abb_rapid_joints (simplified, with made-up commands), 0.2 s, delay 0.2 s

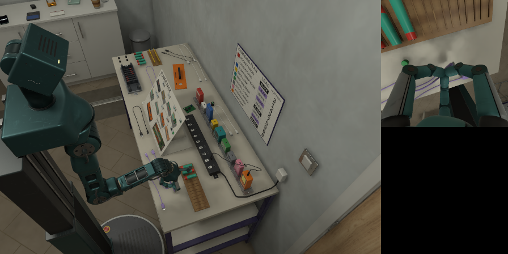R joints -4 -12 113 18 -70 134, 369 29 51, 5 -17 -98, -70 -71 9, 2, tips 0 -7 137, 9 5 138, -9 5 137. Torso joints 815. Base. Camera 226 -608 1298, 22 60 -77, 95 -33 1
MoveAbsJ [-4.3,-11.6,112.9,18.0,-70.2,133.9], v10, fine, tool0;
g_MoveTo 1.6;
Set_thumb [0.0,-7.4,137.0];
Set_index [8.7,5.0,137.6];
Set_middle [-8.5,4.9,136.9];
Set_torso [814.8];
Set_base [0.0,0.0,0.0];

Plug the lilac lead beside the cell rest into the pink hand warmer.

g_MoveTo 6.6;
Set_thumb [0.0,3.1,128.2];
Set_index [21.5,12.5,145.7];
Set_middle [4.7,-3.0,124.7];
Set_base [-0.1,0.0,0.0];
